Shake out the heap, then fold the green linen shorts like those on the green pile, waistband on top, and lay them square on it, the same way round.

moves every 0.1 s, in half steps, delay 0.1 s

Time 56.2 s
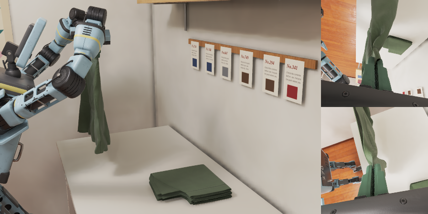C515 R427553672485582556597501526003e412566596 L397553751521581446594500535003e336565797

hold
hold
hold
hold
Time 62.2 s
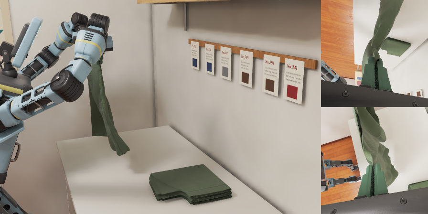C515 R433563674485582555596500526003e414570596 L403563753520582446593500535003e338569798

R467464487 L468464488e489480496
R550588517 L550588520e526550512
R546564516 L546564519e511536512
R474458488 L472458490
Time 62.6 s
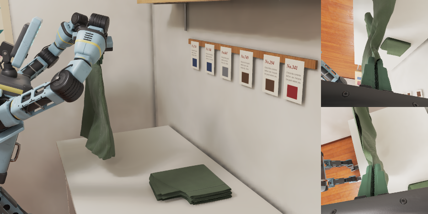C515 R432563674485582555596500527003e414570596 L403563752521582446594500535003e338569798

R439434476 L438432478
R463480485 L463478488
R504510502 L504510502
hold
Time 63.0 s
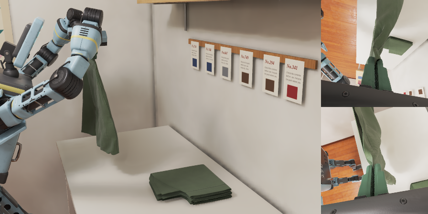C515 R424554671486582555596499527003e412567595 L395554749521582447594499535003e335566798

hold
hold
hold
hold
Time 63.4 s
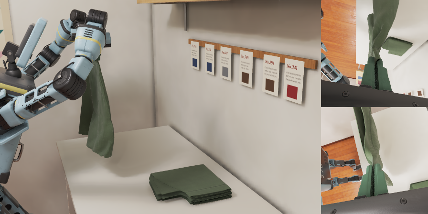C515 R427555672485582555596500527003e413567595 L397555750520582446594500535003e336566798

hold
hold
L501498502
L501498502
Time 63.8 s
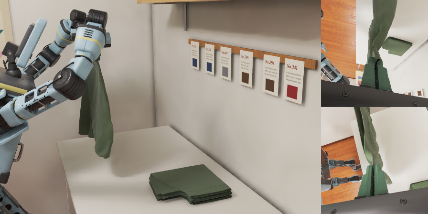C515 R427556672485582555596500527003e413567595 L398556751520582446594500535003e336566798

hold
hold
hold
hold
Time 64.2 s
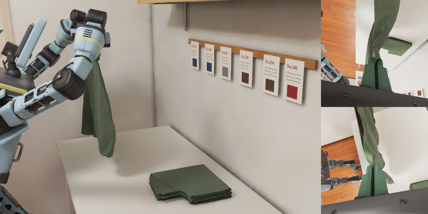C515 R427555672485582555596500527003e413567595 L398556751520582446594500535003e336566798

hold
hold
hold
hold
